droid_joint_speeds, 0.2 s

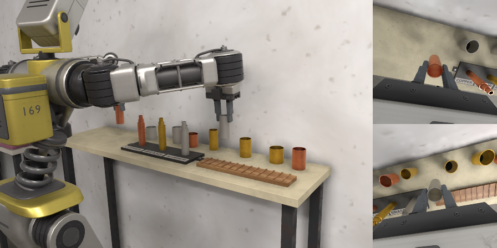R joints 98 49 -94 87 -89 88 -140, 519 -269 142, 10 0 -99, -2 -100 0, 34. L joints 94 50 -88 94 -91 90 -137, 499 252 141, 11 -1 -99, -2 -100 0, 34. Torso joints 415. Base. Camera -481 -879 393, 77 60 -22, 61 -79 -4

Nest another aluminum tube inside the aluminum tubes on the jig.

[0.30, -0.09, -0.05, 0.32, 0.20, 0.17, 0.40, 0.78, 0.16, -0.34, 0.10, 0.19, 0.13, 0.21, 0.53, 0.78, -0.008, 0.000, 0.000, 0.00]
